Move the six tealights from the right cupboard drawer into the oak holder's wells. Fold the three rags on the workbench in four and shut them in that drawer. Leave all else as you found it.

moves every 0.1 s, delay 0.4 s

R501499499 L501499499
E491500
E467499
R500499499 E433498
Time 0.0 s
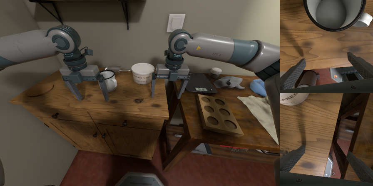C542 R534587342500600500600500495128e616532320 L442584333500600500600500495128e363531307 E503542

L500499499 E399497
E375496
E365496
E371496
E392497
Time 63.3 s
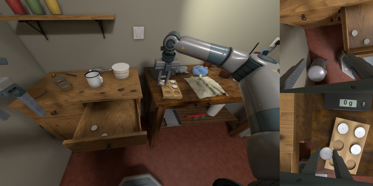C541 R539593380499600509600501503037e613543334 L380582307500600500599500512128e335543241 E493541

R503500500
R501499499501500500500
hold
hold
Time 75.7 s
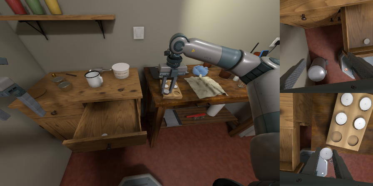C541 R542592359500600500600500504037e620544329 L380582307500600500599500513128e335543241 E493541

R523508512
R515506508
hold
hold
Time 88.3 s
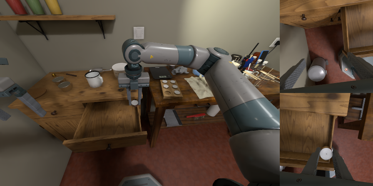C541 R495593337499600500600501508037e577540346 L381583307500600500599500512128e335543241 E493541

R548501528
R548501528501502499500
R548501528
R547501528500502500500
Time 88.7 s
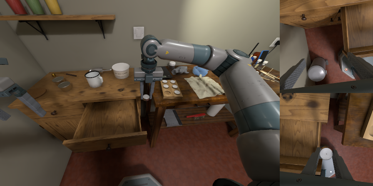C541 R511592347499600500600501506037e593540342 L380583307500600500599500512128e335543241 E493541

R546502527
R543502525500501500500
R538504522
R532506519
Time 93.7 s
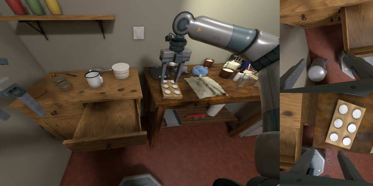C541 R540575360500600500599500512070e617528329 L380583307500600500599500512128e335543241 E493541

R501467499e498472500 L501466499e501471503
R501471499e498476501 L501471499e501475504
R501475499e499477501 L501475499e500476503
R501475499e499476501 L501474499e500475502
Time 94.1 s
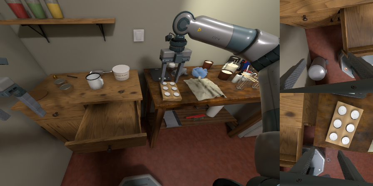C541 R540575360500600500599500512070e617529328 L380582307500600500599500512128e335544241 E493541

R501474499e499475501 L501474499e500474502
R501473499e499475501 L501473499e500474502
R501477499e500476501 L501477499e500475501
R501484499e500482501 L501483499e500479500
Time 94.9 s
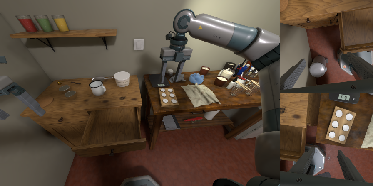C541 R541574360500600500599500512070e617528328 L380581307500600500599500512128e335543242 E493541

hold
B501498500
B502490500
B505479500
B508468500
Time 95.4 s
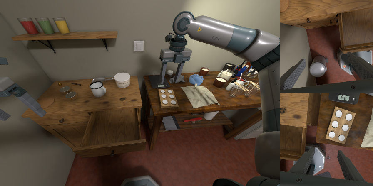C541 R541575360500600500599500512070e617528328 L380582307500600500599500512128e335542241 E493541

B511459500
B513451499
B515444499
B516438500
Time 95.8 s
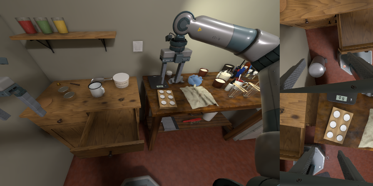C541 R541575360501600501599499512070e617528328 L381583308501600500599499513128e335542241 E493541

B517435500
B518434500
B517435499
B517437499
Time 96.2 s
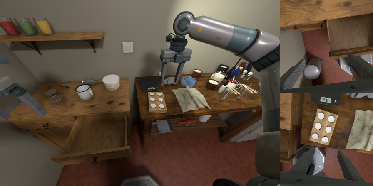C541 R541575360500600500599500512070e614528327 L381582308500600500599500512128e332542240 E493541

B515441499
B514447500
B512454500
B510463500
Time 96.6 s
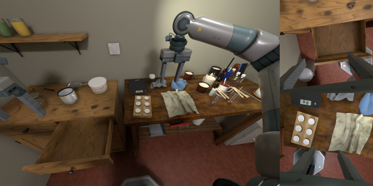C541 R540575360500600500599500512070e613528327 L380582307500600500599500512128e331542239 E493541

B507473500
B504485500
B502494500
hold
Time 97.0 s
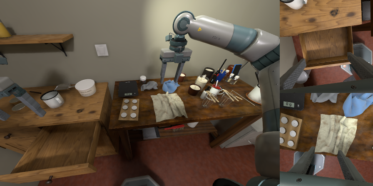C541 R540575360500600500599500512070e614528327 L380582307500600500599500512128e332542240 E493541

B500499500
B500498500
B501496500
B501495500
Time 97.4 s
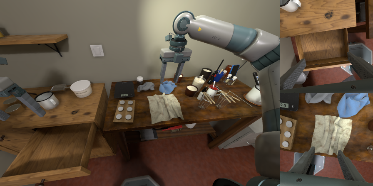C541 R540575360500600500599500512070e616528328 L380582307500600500599500513128e334542241 E493541

B501494500
B502494500
B502494500
B502493500
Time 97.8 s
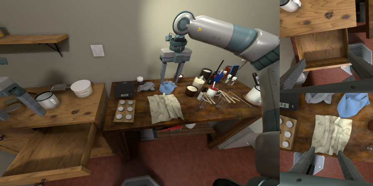C541 R541575360500600500599499512070e617528328 L381582308500600500599500513128e335542241 E493541

B502492500
B502491500
B502491500
B503490500
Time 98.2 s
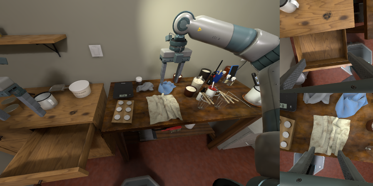C541 R541575360500600500599500512070e617528328 L380582307500600500599500512128e335542241 E493541

B503490500
B503490500
B503490500
B503489500
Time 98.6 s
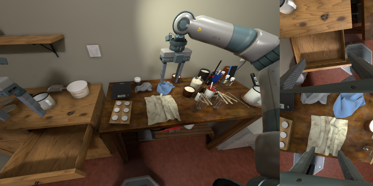C541 R541575360500600500599500512070e616528328 L380582307500600500599500512128e334542241 E493541

B502489500
B502489500
B503490499
B503490500
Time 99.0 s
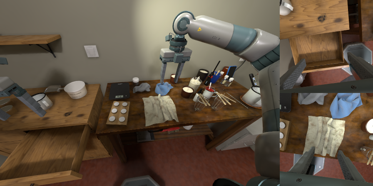C541 R541575360500600500599500512070e616528328 L380582307500600500599500512128e334542241 E493541

B503490500
B503490500
B503490500
B502491500
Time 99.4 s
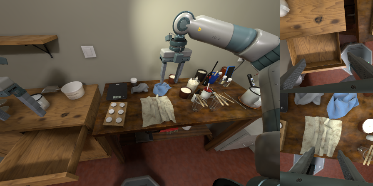C541 R541575360500600500599500512070e616528328 L380582307500600500599500512128e334542241 E493541

B502492500
B502493500
B502493500
B501493500
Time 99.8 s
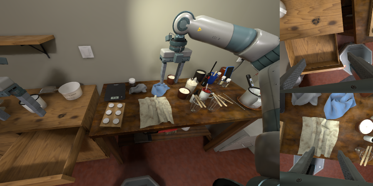C541 R541575360500600500599500512070e616528328 L380582307500600500599500512128e334542241 E493541

B501494500
B501495500
B501497500
B501498500
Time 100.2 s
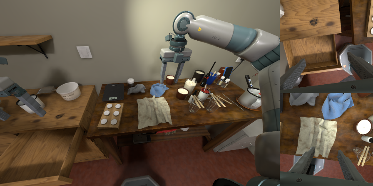C541 R541575360500600500599500512070e617528328 L380582307500600500599500512128e335542241 E493541

B501498500
hold
hold
hold
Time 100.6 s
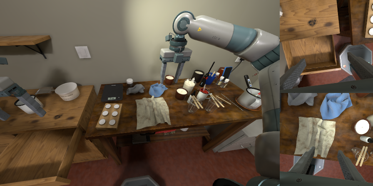C541 R540575360500600500599500512070e617528328 L380582307500600500599500512128e335542241 E493541

hold
hold
hold
hold
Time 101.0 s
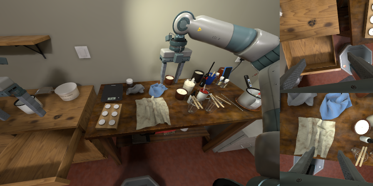C541 R541575360500600500599500512070e617528328 L380582307500600500599500512128e335542241 E493541

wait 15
E502508
E506527
E510545
E510547
hold
hold
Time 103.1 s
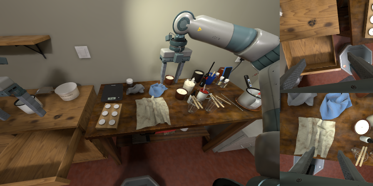C542 R541575360500600500599500512070e617528328 L381582308500600500599500512128e335542241 E493542

hold
hold
hold
hold
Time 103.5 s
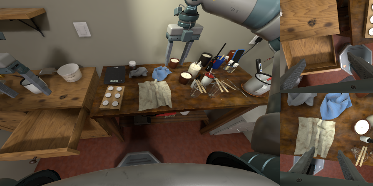C551 R546572361500600500600500508070e621524326 L384579314500600500600500509128e336539250 E495551

hold
E496501
E479502
E451503
E418505
E387507
E363508
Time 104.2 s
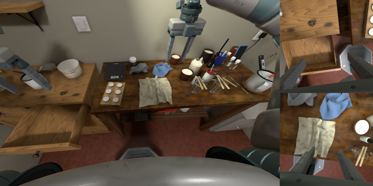C553 R546571361500600500600500508070e621524326 L384579315500600500600500508128e336538250 E495553

E347509
E342509
E347509
E362508
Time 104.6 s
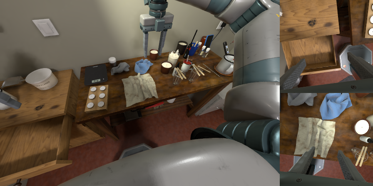C554 R508571369500600500594500535070e590524356 L365578280500600500593500536128e337538204 E479554

E387507
E419505
hold
hold
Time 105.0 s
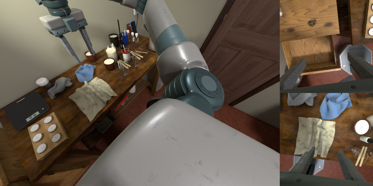C556 R424571346500600500553500585070e497523386 L365578189500600500553500585128e388538112 E442556

hold
hold
hold
hold
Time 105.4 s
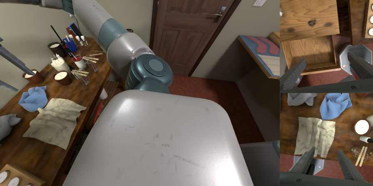C557 R386570307500600500515500599070e437523372 L393577139500600500515500599128e445537077 E418557

hold
E503496
E521479
E552450
E587417
E617389
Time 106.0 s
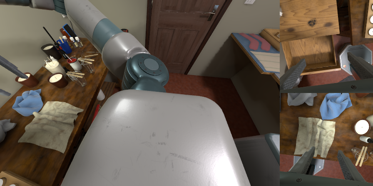C557 R384570305500600500513500599070e433523371 L396577136500600500512500599128e449537076 E417557

E635373
E638370
E625382
E598407
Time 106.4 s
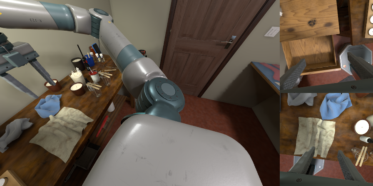C544 R403574326500600500535500594070e466527379 L376581159500600500534500594128e415541089 E430545

E562441
hold
hold
hold
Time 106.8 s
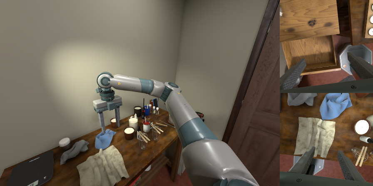C514 R468586359500600500579500561070e550538371 L358593232500600500579500561128e353553152 E462514

hold
hold
hold
E500501
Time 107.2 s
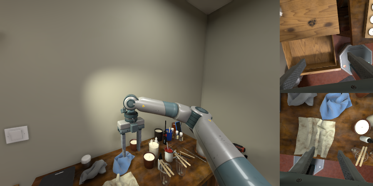C506 R489589363500600500588500548070e572542362 L360596254500600500587500549128e343556176 E471506

E505516
E514544
E525579
E535608
E540624
E540623
E533604
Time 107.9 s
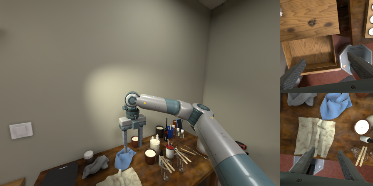C509 R492588363500600500589500546070e575540360 L361595257500600500588500547128e342555179 E472509

E522570
hold
hold
hold
